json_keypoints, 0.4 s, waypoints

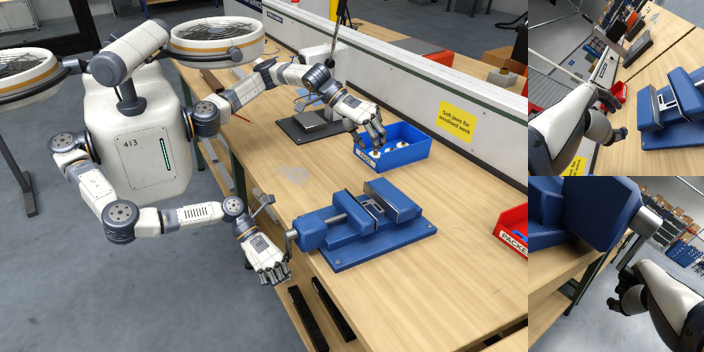R 467 230 839, 27 19 -94, 94 18 30, 0, tips 15 33 125, 19 34 80, 5 34 78, -10 36 102, -21 39 95. L 357 537 1091, 27 32 -91, -90 -25 -35, 35, tips 15 -22 125, 24 -72 125, 7 -72 125, -10 -40 66, -22 -39 60. Camera 1019 -1 1605, -76 28 -59, 38 92 -6
{"right": {"points": [434.1, 207.0, 952.4, 457.2, 228.5, 836.2, 475.9, 232.0, 842.2], "thumb": [14.6, 33.4, 124.8], "index": [19.4, 33.7, 79.8], "middle": [5.4, 33.7, 77.8], "ring": [-9.9, 35.8, 101.6], "little": [-20.5, 39.1, 94.6]}, "left": {"points": [325.2, 498.8, 1200.2, 332.8, 530.8, 1081.6, 382.0, 544.2, 1101.0], "thumb": [15.2, -22.2, 124.8], "index": [24.2, -71.7, 125.3], "middle": [6.8, -71.8, 125.5], "ring": [-9.9, -40.1, 65.9], "little": [-21.7, -39.0, 59.8]}}

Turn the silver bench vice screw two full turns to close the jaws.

{"right": {"points": [374.4, 207.4, 978.5, 397.7, 228.9, 862.3, 416.4, 232.4, 868.4], "thumb": [15.4, 37.0, 124.3], "index": [20.5, 28.9, 74.7], "middle": [5.4, 33.5, 77.6], "ring": [-10.0, 35.3, 101.9], "little": [-19.2, 38.9, 94.1]}, "left": {"points": [325.1, 498.8, 1200.4, 332.6, 530.7, 1081.8, 382.0, 544.3, 1101.2], "thumb": [15.1, -22.3, 124.8], "middle": [6.8, -71.7, 125.4], "ring": [-9.9, -40.1, 65.8], "little": [-21.5, -39.0, 59.9]}}
